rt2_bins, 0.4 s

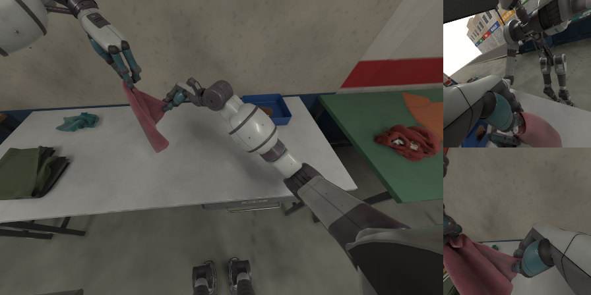R 681 176 1080, -13 84 -53, 99 17 3, 0, tips 20 49 154, 30 64 155, 7 63 154. L 630 238 1227, -8 -6 -100, 60 80 -9, 0, tips 20 -48 153, 31 -66 156, 7 -56 151. Base. Head -6 54. Camera 157 -7 1485, 58 -6 -81, -10 -100 0

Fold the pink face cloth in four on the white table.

0 124 112 159 84 111 121 255 128 128 128 128 128 128 128 128 128 134 152 126 132 131 174 255 128 128 128 128 128 128 128 128 128 128 128 128 128 128
